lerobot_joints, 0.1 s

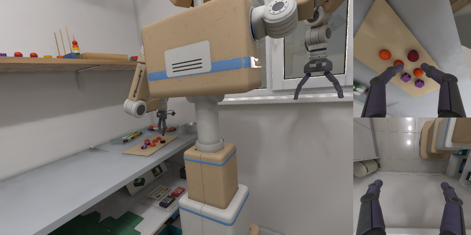R joints -32 128 14 138 -51 5 66, 248 -383 262, 0 0 -100, 0 100 0, 126, tips 0 -74 146, 0 74 147. L joints -25 16 6 125 33 -109 28, 162 419 77, -11 12 -99, -51 -86 -5, 37, tips 0 27 146, 0 -27 146. Torso joints 692. Base. Camera -714 -370 381, 79 59 -18, 58 -81 -12
{"right_j1.pos": -31.6, "right_j2.pos": 128.3, "right_j3.pos": 14.2, "right_j4.pos": 138.4, "right_j5.pos": -51.2, "right_j6.pos": 5.3, "right_j7.pos": 65.9, "right_grip.pos": 100, "right_thumb_x.pos": 0.0, "right_thumb_y.pos": -74.4, "right_thumb_z.pos": 146.1, "right_index_x.pos": 0.0, "right_index_y.pos": 73.6, "right_index_z.pos": 146.7, "left_j1.pos": -25.2, "left_j2.pos": 16.3, "left_j3.pos": 6.1, "left_j4.pos": 124.6, "left_j5.pos": 32.7, "left_j6.pos": -109.3, "left_j7.pos": 27.8, "left_grip.pos": 29, "left_thumb_x.pos": 0.0, "left_thumb_y.pos": 27.1, "left_thumb_z.pos": 145.9, "left_index_x.pos": 0.0, "left_index_y.pos": -26.6, "left_index_z.pos": 146.5, "t1.pos": 691.7, "forward.pos": 0.0, "left.pos": 0.0, "turn_left.pos": 0.0}

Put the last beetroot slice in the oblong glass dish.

{"right_j1.pos": -31.6, "right_j2.pos": 128.3, "right_j3.pos": 14.2, "right_j4.pos": 138.4, "right_j5.pos": -51.2, "right_j6.pos": 5.3, "right_j7.pos": 65.9, "right_grip.pos": 100, "right_thumb_x.pos": 0.0, "right_thumb_y.pos": -74.4, "right_thumb_z.pos": 146.1, "right_index_x.pos": 0.0, "right_index_y.pos": 73.6, "right_index_z.pos": 146.8, "left_j1.pos": -25.2, "left_j2.pos": 16.1, "left_j3.pos": 6.1, "left_j4.pos": 124.1, "left_j5.pos": 32.8, "left_j6.pos": -108.6, "left_j7.pos": 27.6, "left_grip.pos": 31, "left_thumb_x.pos": 0.0, "left_thumb_y.pos": 29.1, "left_thumb_z.pos": 145.9, "left_index_x.pos": 0.0, "left_index_y.pos": -28.7, "left_index_z.pos": 146.5, "t1.pos": 691.7, "forward.pos": 0.0, "left.pos": 0.0, "turn_left.pos": 0.0}
